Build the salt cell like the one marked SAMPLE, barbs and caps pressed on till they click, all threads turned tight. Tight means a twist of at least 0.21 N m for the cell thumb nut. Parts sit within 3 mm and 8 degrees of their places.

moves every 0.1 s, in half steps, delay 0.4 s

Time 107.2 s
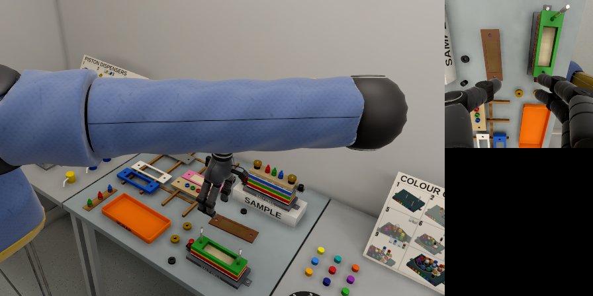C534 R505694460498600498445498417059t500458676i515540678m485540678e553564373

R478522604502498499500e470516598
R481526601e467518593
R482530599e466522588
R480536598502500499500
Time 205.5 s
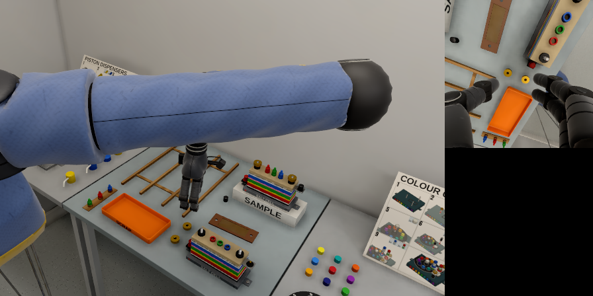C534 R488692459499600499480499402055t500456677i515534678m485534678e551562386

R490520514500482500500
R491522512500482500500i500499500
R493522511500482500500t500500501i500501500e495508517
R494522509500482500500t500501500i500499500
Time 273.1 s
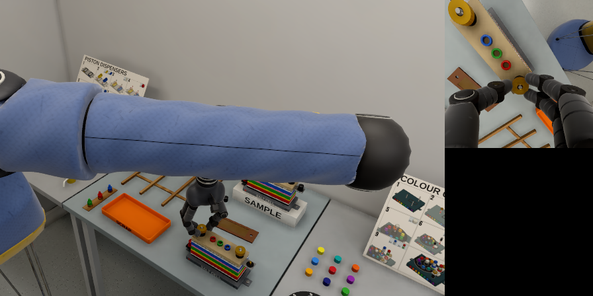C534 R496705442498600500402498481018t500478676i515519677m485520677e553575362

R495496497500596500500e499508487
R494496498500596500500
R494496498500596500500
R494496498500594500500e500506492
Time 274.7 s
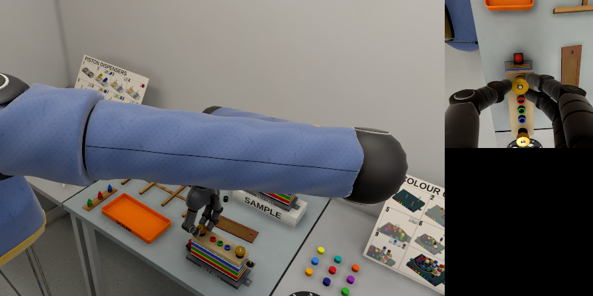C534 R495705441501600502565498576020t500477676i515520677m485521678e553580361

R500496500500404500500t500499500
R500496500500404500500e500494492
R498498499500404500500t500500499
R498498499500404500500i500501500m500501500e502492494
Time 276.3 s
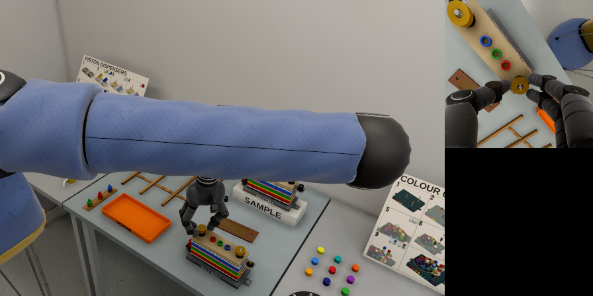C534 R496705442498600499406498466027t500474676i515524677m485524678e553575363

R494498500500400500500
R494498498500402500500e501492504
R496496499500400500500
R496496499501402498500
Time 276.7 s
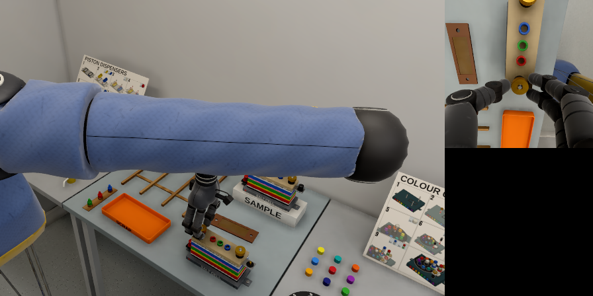C534 R496705442499600498453498412028t500474676i515525678m485524678e553573366

R495498497500402500500
R495498497500400500500e501492498
R497498497502400501500
R496496499502402501500e501488496
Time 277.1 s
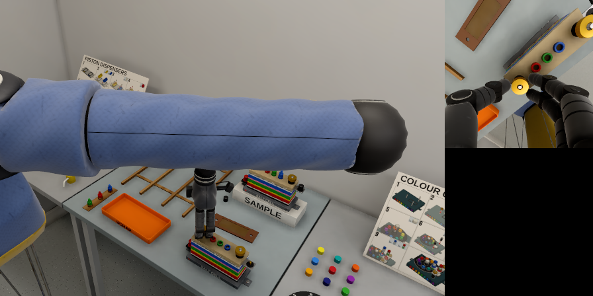C534 R495705442500600498525498403028t500474676i515525678m485524678e553572368

R496496499500406500500t500501501i500497500m500498501
R496496499500416500500t500504501i500494500m500496501
R497498497500428500500m500495500
R497498497500454500500t500502499i500498499m500498499
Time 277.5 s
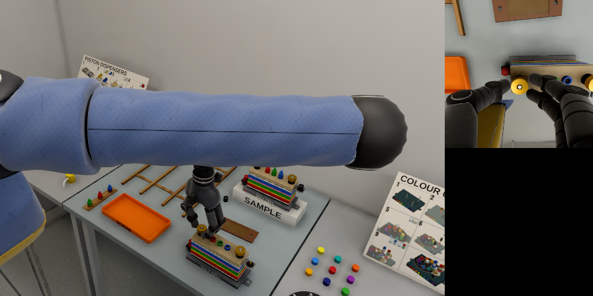C534 R495705442502600499584498445028t500474676i515525678m485524678e553570369

R498498499500482500500t500506498i500495498m500495498
R498498499t500510496i500492497m500493497
Rt500509497i500493498m500494498
Rt500509497
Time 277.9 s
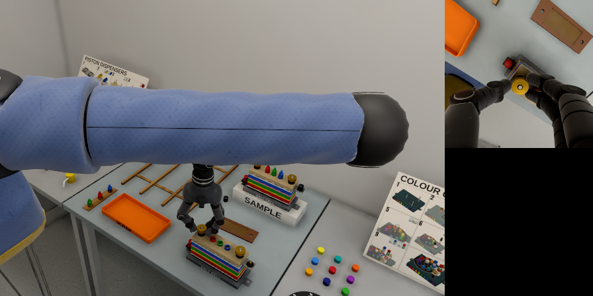C534 R495705442502600500600498504022t500477677i515521679m485521679e553569368

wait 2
R496496499500520500500e501498498
R496496501500546500500
R498496501500570500500
R498496501501586498500t500509497i500493498
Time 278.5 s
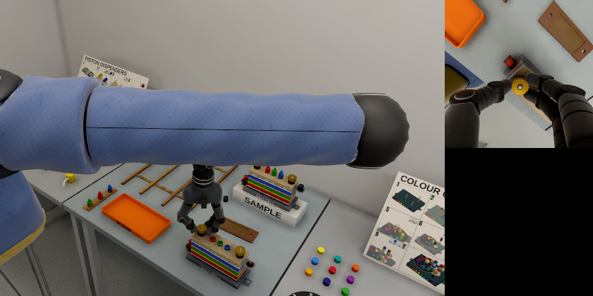C534 R495705441501600500599499512019t500478676i515520678m485519677e553569368

R498496501501594498500t500510496m500493498
R498496501500598500500t500512496i500492498m500492498e501500498
R498496501500600500500t500512495i500491497
R498496499500600500500
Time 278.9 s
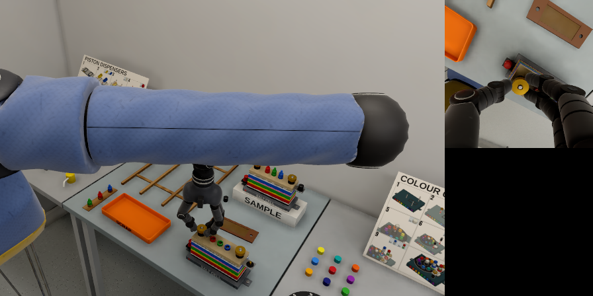C534 R495705442501600500598499482019t500478676i515520678m485520678e553570368

R500496500500598500500e501506488
R498496499500600500500
R498496499500600500500
R499496498500600500500e501510482
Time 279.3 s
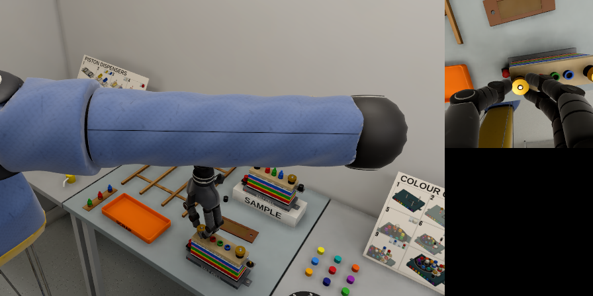C534 R495705442501600499562498422019t500478676i515520678m485520678e553571369

R499496498500600500500
R498496499500600500500
R499496498500600500500e501506482
R499496498500598500500
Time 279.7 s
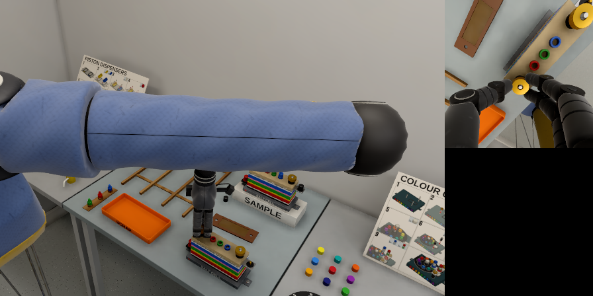C534 R495705442500600499494499400019t500478676i515519678m485519678e553573367

R497496497500598500500
R497496497500600500500e501506480
R497496497500600500500
R496496499500600500500
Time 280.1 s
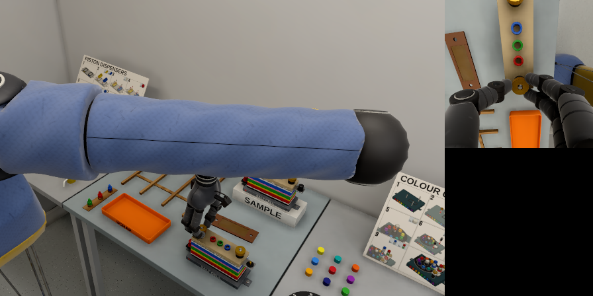C534 R496705442499600499428499430019t500478676i515519678m485519678e553574365

R496496499500600500500e499506487
R496496499500598500500
R494496498500596500500
R494496498500596500500
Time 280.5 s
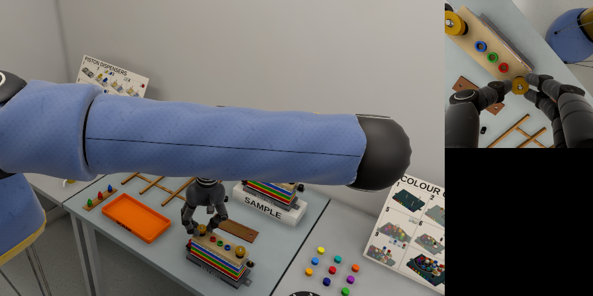C534 R496705441498600500400498496018t500478676i515519678m485519678e553575362

R494496498500596500500e501502490
R494496498500596500500
R494496500500594500500
R494496500500596500500e499508496
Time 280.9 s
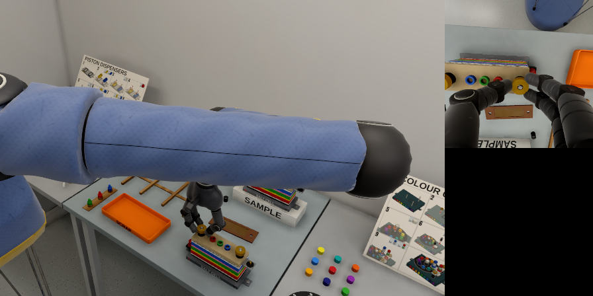C534 R496705441499600501423498563018t500478676i515519678m485519678e553577360

R496496501500596500500
R496496501499594502500
R496496501499586502500e499502496
R496496501500574500500t500511496i500493497
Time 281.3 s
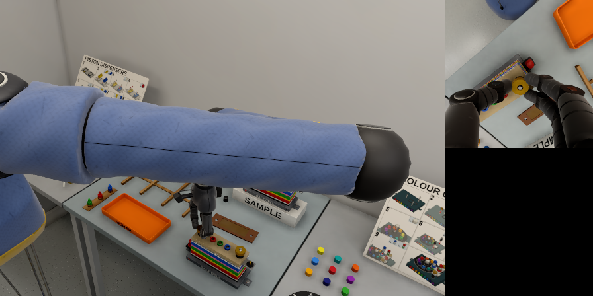C534 R495705441500600502482498598018t500478676i515519678m485519678e553579360

R496496501500548500500t500505499i500497499m500497499
R496496499500520500500t500499500i500501500m500501500
R496496499500486500500t500498500i500502500m500502500
R498496499500456500500t500497500i500503500m500503500
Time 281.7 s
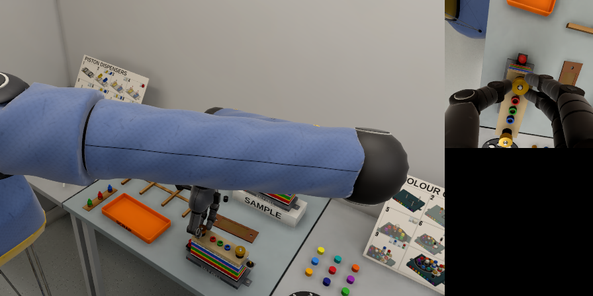C534 R495705441500600502548498588018t500478676i515519678m485519678e553580360

R498496499500432500500e501494490
R499498498501416498500
R498498499501408498500t500501500
R500496500500406500500t500500499i500502500m500502500e500492492
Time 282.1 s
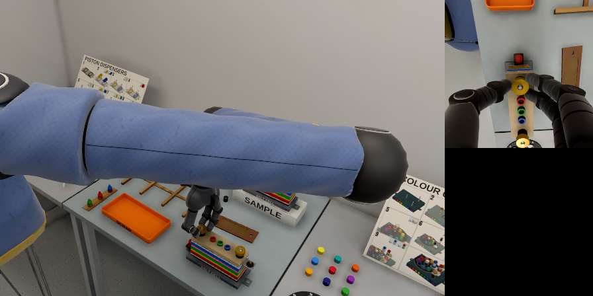C534 R495705441501600502562498578022t500476676i515521678m485521678e553580361

R500496500500406500500t500499500
R500496500500404500500t500499500i500502500
R498498499500404500500e499498496
R498498499500404500500
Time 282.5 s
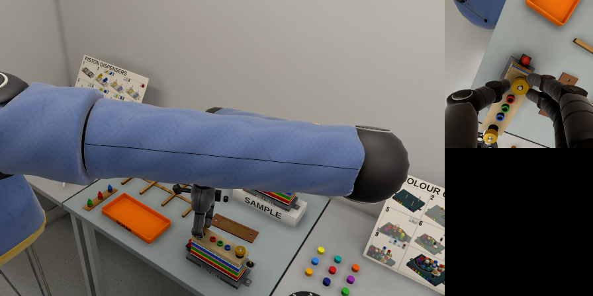C534 R495705441500600502508498600026t500474676i515523678m485523678e553579360

R498498499501404498500e499492502
R498496501501404498500
R497496503500404500500
R498498501500400500500e499496502
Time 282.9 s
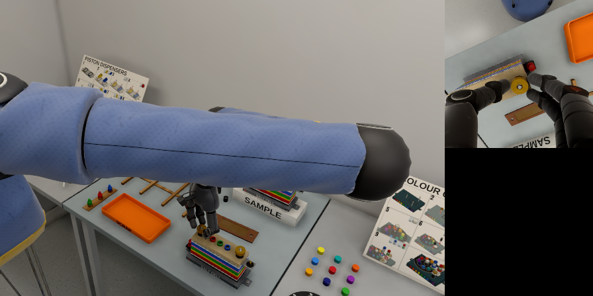C534 R496705441499600501442498582028t500474676i515525678m485525678e553578360

R498498501500400500500
R496496501500402500500e501492504
R496496501500402500500
R496496501500400500500e500492506
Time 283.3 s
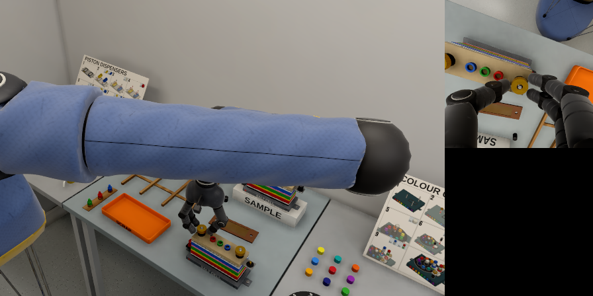C534 R496705441498600500403498524028t500474676i515525678m485525678e553576362

R496498501500400500500
R498498501502400499500
R496498501502400499500e501490502
R494496500500400500500
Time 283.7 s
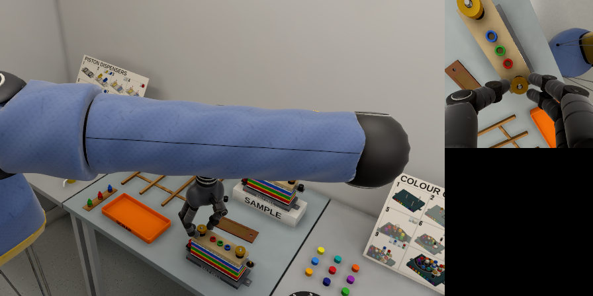C534 R496705442498600499412498452028t500474676i515525678m485525678e553575364

R494496500498400499500
R496496499500402500500e502494501
R496498499500402500500
R495498497500400500500
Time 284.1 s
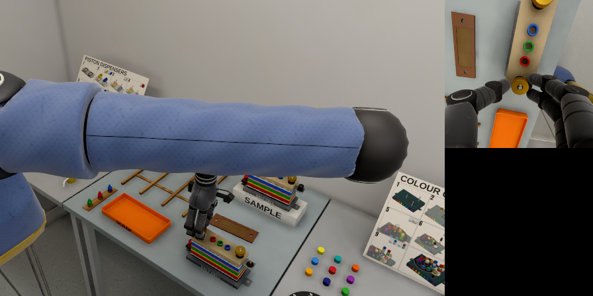C534 R495705442500600499467499406028t500474676i515525678m485525678e553573366

R495498497500400500500e501496498
R497496497502400501500
R496496499502404501500e502492494
R497498497500404500500i500499500m500499500
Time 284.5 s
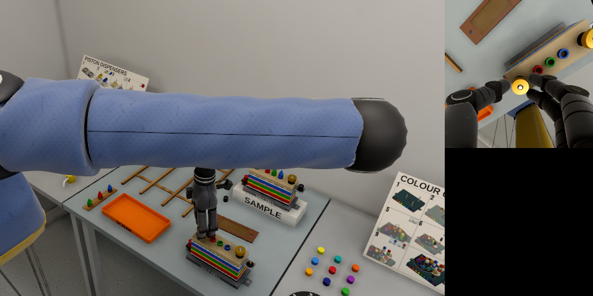C534 R495705442501600498538498408028t500474676i515525678m485525678e553571369

R496498499501414498500t500504500i500495500m500495500
R496498499500426500500
R497496497500450500500t500504500i500496500m500496500e500494492
R498496499500476500500t500502499i500499499m500498499
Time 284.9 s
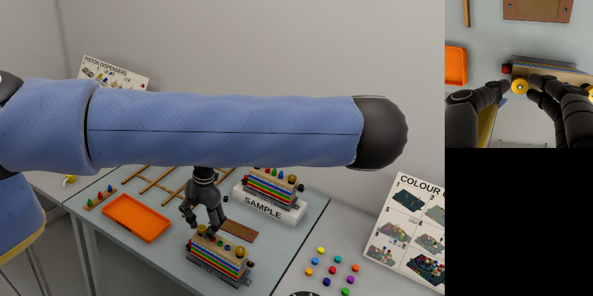C534 R495705442501600499591499458028t500474676i515525678m485525678e553570369

Rt500506498i500496498m500495498
Rt500507497i500494498m500494498
Rm500495498
Rt500508497m500494498
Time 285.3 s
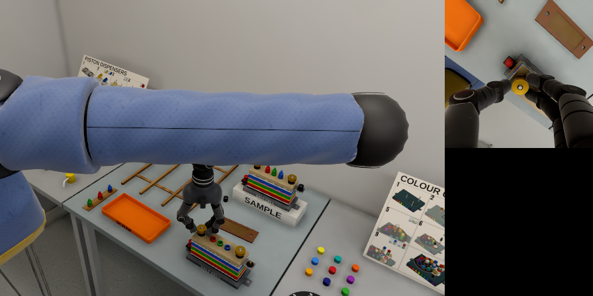C534 R495705441502600500600498510022t500477676i515521678m485521678e553569369

hold
R496496499500516500500
R496496499500542500500
R498496501500566500500
R498496501500584500500e501508496
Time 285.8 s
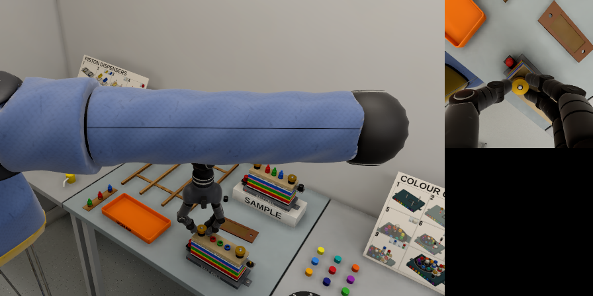C534 R495705441502600500599498512019t500478676i515520677m485520678e553568369

R498496501500594500500t500509497i500493498m500493498
R498496501501596498500t500510497i500492498m500492498
R498496501500600500500t500511496m500491497e502508492
R498496501500600500500
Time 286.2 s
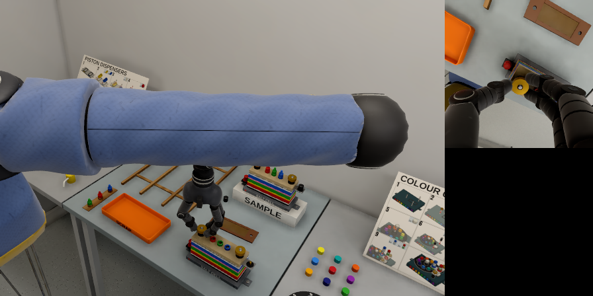C534 R495705442501600499597499477019t500478676i515520677m485520678e553570369

R498496499500600500500t500511496i500491497m500491497e501506488
R498498499500600500500
R498496499500598500500
R498496499500600500500
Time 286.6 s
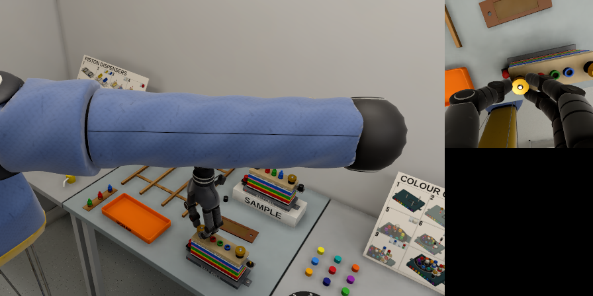C534 R495705442501600499558498419019t500478676i515520678m485520678e553571369

R498498499500600500500e502502486
R499498498500598500500
R499496498498600499500
R499496498498600499500e503510480
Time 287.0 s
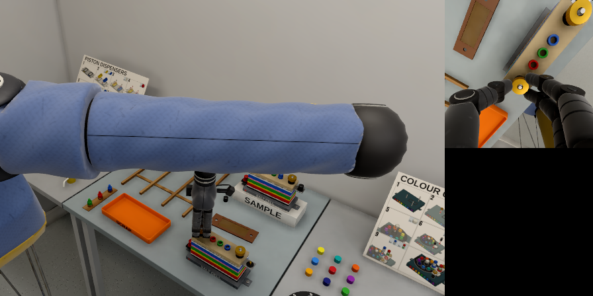C534 R495705442500600499488499401019t500478676i515519678m485520678e553573367

R499496498500600500500
R497496497500598500500e502506478
R497498497500600500500
R497498497500602500500
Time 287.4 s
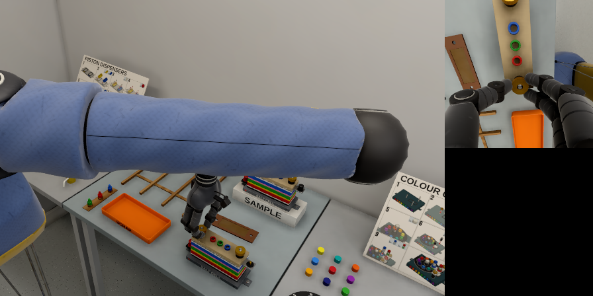C534 R496705442499600499425498434018t500478676i515519678m485519678e553574365

R497496497500600500500e500504484
R497496497500598500500
R494496498500596500500
R494498498500594500500
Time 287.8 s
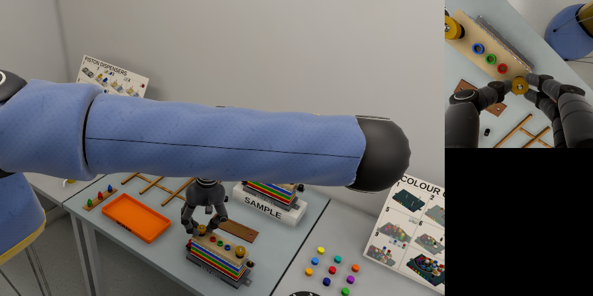C534 R496705442498600500400498502018t500478676i515519677m485519678e553576362

R494498498500596500500e501504490
R494496498500596500500
R494496498500596500500
R494498498500594500500e500508492
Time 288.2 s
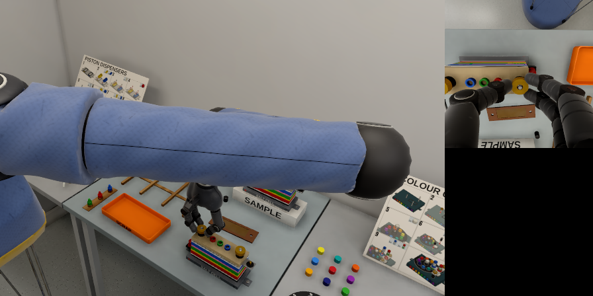C534 R496705441499600501426498567018t500478676i515519677m485519678e553577360

R494498498500596500500
R494496500500594500500e501502498
R494496500500590500500
R494496500500576500500
